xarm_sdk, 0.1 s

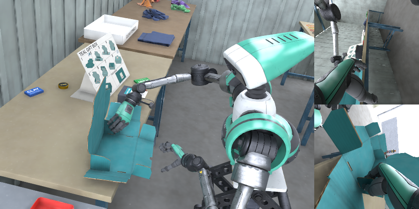R 599 -118 832, 55 14 -82, -24 97 0, 0, tips 15 40 125, 21 53 126, 4 52 124, -12 50 120, -28 49 109. L 349 -49 774, 74 -10 -66, -15 94 -31, 87, tips 15 4 124, 21 -97 126, 4 -97 126, -12 -97 122, -28 -98 106. Base. Camera 307 1053 1683, 8 -86 -50, -98 -17 12
right.set_servo_cartesian([599.3, -117.9, 832.5, 179.7, 34.6, -166.2])
right.set_gripper_position(0)
right.move_thumb(14.8, 39.9, 124.5)
right.move_index(21.2, 53.4, 126.5)
right.move_middle(3.9, 52.2, 124.2)
right.move_ring(-12.3, 49.9, 120.0)
right.move_little(-27.6, 49.4, 109.2)
left.set_servo_cartesian([348.8, -49.4, 773.6, -155.0, 43.0, -153.5])
left.set_gripper_position(767)
left.move_thumb(15.1, 4.5, 124.1)
left.move_index(21.0, -97.3, 125.6)
left.move_middle(4.2, -97.1, 125.6)
left.move_ring(-12.3, -97.5, 121.8)
left.move_little(-27.6, -97.7, 105.5)
base.move(0.0, 0.0, 0.0)

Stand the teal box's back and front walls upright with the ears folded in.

right.set_servo_cartesian([599.4, -118.1, 831.0, 179.7, 34.5, -166.2])
right.move_thumb(16.8, 56.9, 118.5)
right.move_index(19.7, 37.9, 120.3)
right.move_middle(4.9, 50.1, 122.2)
right.move_ring(-12.1, 48.9, 119.6)
right.move_little(-27.6, 48.4, 109.2)
left.set_servo_cartesian([356.0, -66.1, 738.2, -150.9, 51.3, -144.9])
left.set_gripper_position(766)
left.move_thumb(15.3, 4.5, 124.0)
left.move_middle(4.1, -97.1, 125.4)
left.move_ring(-12.2, -96.9, 121.8)
left.move_little(-27.6, -97.3, 106.0)
base.move(0.1, -0.1, 0.0)
